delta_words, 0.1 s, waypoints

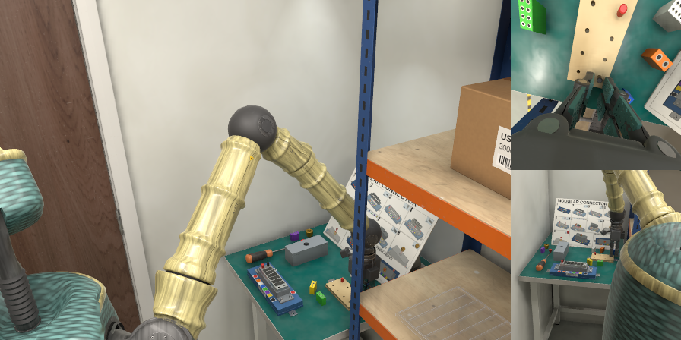R 277 970 1110, 0 100 0, 91 0 42, 18. Camera 1009, -2 43 90, 100 6 0

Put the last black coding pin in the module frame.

R near 1 ccw 1 tipleft 1 close 18
